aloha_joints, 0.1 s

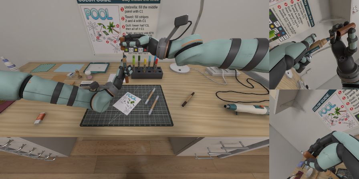R joints 125 66 -92 102 60 12 134, 594 37 337, -25 97 0, 97 25 0, 7, tips 12 27 104, 20 47 105, 5 47 105. L joints 121 56 -116 112 -40 -76 -76, 587 -9 247, -5 -89 45, -100 1 -10, 0, tips 54 -81 66, 20 -38 48, 5 -37 45. Torso joints 88. Base. Head 0 23. Camera 276 0 429, 72 0 -69, 0 -100 0
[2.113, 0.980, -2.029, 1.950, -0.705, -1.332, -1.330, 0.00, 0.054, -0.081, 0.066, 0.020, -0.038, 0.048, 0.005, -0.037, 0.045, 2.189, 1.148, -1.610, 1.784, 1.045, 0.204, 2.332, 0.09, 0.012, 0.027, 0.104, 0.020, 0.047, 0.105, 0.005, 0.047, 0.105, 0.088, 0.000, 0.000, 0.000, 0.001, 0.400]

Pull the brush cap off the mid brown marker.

[2.113, 0.979, -2.030, 1.949, -0.706, -1.331, -1.330, 0.00, 0.054, -0.081, 0.067, 0.020, -0.041, 0.046, 0.005, -0.041, 0.043, 2.214, 1.148, -1.630, 1.778, 1.036, 0.212, 2.352, 0.00, 0.013, 0.042, 0.099, 0.018, 0.040, 0.103, 0.005, 0.040, 0.102, 0.088, 0.000, 0.000, 0.000, 0.002, 0.400]
